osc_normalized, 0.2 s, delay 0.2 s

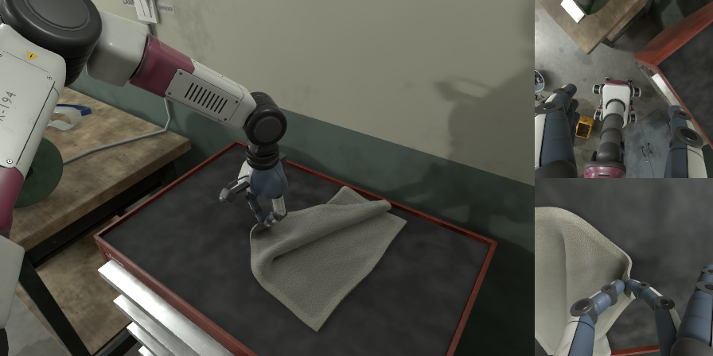R 460 -528 38, 3 1 -100, 76 64 3, 1, tips 0 -8 146, 23 103 129, 0 11 148, -23 103 129. L 458 -48 256, 0 0 -100, 0 -100 0, 126, tips 0 76 145, 23 -74 147, 0 -74 147, -23 -74 147. Camera -103 -486 575, 79 -7 -61, -12 -99 -5

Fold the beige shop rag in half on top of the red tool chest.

[-0.185, -0.093, 0.107, 0.045, -0.079, -0.193, 1.00, 0.000, 0.159, -0.108, 0.000, -0.033, 0.028, 0.000, -0.208, -0.189, 0.000, -0.033, 0.028, 0.000, 0.000, 0.000, 0.000, 0.000, 0.000, -1.00, 0.000, 0.000, 0.000, 0.000, 0.000, 0.000, 0.000, 0.000, 0.000, 0.000, 0.000, 0.000]
